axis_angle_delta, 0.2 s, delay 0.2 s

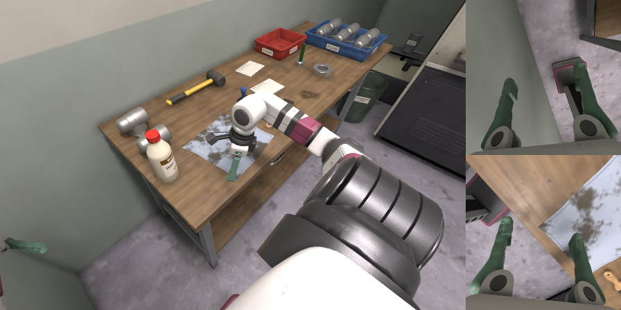R 392 -360 85, 14 11 -98, 62 -79 0, 100. L 562 211 67, 0 0 -100, 0 -100 0, 100. Camera 103 -56 626, 44 -46 -77, -72 -69 0

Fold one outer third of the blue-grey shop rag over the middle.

right position: -0.2 0.1 -3.1; rotation: -0.72 -0.68 -0.16 0.4; gripper: 5.6
left position: 0.0 0.0 0.0
